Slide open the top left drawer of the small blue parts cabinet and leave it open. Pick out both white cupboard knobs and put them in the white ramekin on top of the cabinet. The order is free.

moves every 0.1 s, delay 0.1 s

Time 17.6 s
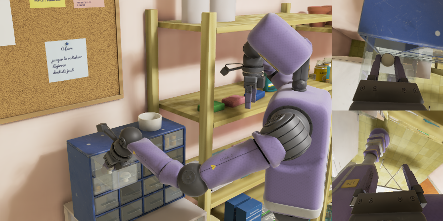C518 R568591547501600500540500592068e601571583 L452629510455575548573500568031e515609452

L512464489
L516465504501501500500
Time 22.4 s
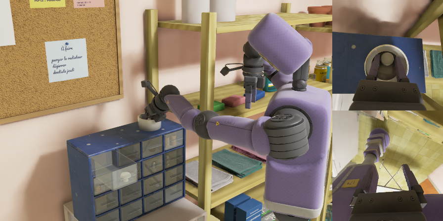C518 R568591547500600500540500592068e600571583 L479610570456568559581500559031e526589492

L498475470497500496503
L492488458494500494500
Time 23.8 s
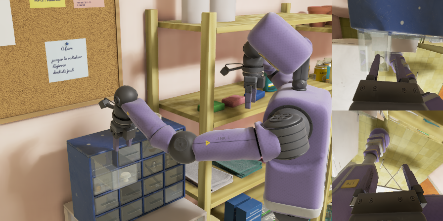C518 R568591547500600500540500592068e601571583 L462613505489594531579490560034e510591460

L499502487498500498500
hold
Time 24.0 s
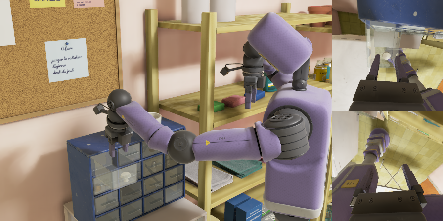C518 R568591547500600500540500592068e601571583 L461614501491595529579489560034e509590459

L502500498
hold
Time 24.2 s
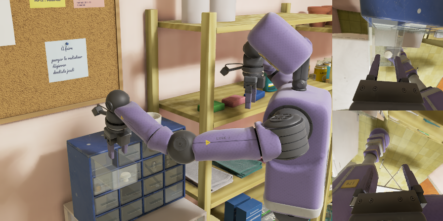C518 R568591547500600500540500592068e601571583 L461614501492596528579489560034e509590459

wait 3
L502500500
hold
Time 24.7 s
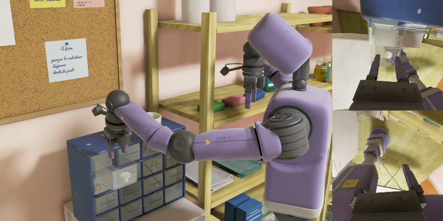C518 R568591547500600500540500592068e601571583 L461615501491596528579489560034e509590459

L501500499
hold
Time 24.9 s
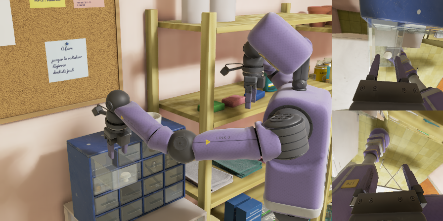C518 R568591547500600500540500592068e601571583 L461615501491596528579489560034e509590460

hold
L503508499499500501503
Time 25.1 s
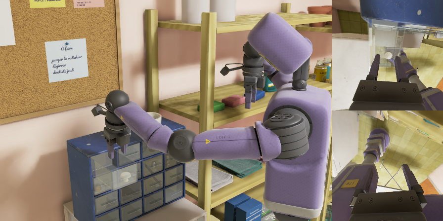C518 R568591547500600500540500592068e601571583 L460615501491596528579489560034e509590460

L504517500498499501500
L504523501
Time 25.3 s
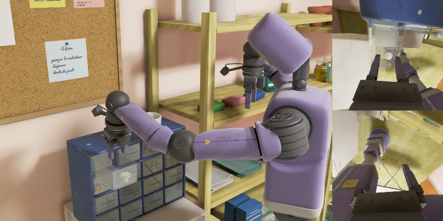C518 R568591547500600500540500592068e601571583 L461617502491596527579491560034e510592459

L504527502
L504528501
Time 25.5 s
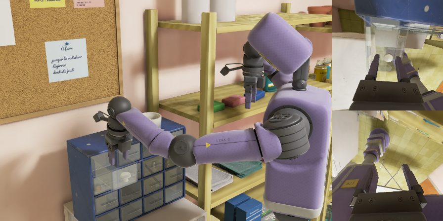C518 R568591547500600500540500592068e601571583 L461623502490596526579491561037e511596459

L505525500
L506517497
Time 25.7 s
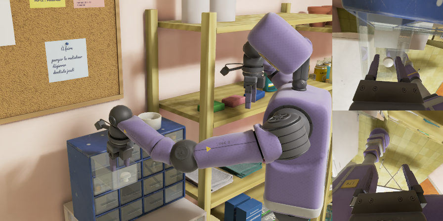C518 R568591547500600500540500592068e601571583 L461628503490596526579491561037e511598459

L507508494
L507503491
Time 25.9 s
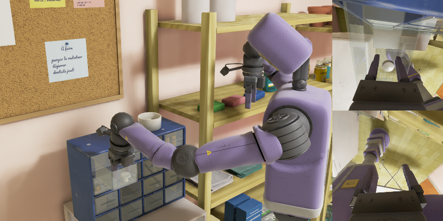C518 R568591547500600500540500592068e601571583 L462632503490596526579491561037e512600458

L508501491
L506499494
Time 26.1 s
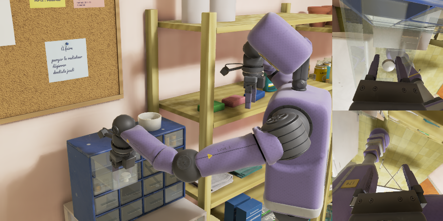C518 R568591547500600500540500592068e601571583 L464633501490596526579491561037e512603456

L503499497
hold
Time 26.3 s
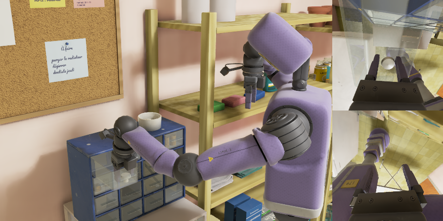C518 R568591547500600500540500592068e601571583 L465633500490596526579491561037e513604455

hold
hold
hold
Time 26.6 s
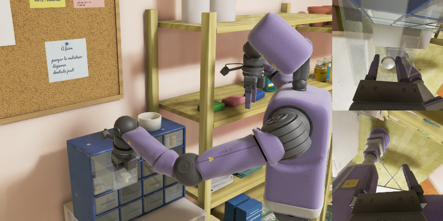C518 R567591547501600500540500592068e601571583 L465633500491596526579491561037e513604455

L502499499500500500488
hold
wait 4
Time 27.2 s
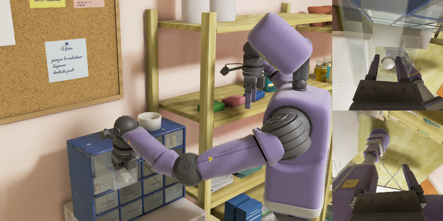C518 R567591547500600500540500592068e601571583 L465633500491596526579491561037e513604455

hold
hold
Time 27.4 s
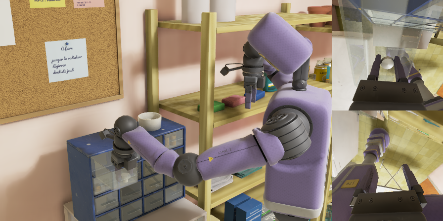C518 R568591547500600500540500592068e601571583 L465633500491596526579491561030e513604455

L501495498
L500487498500500500490
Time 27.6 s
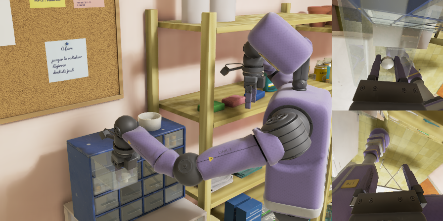C518 R568591547500600500540500592068e601571583 L465633500491596526579491561030e513603455

L499475498
L498464498
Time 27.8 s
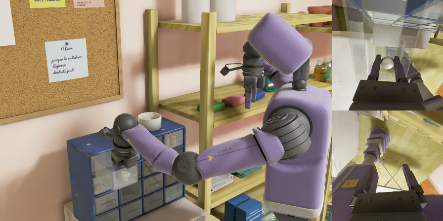C518 R568591547500600500540500592068e601571583 L464631500491596526579491561030e512602455

L501462508502500502500
L507467525504500505500
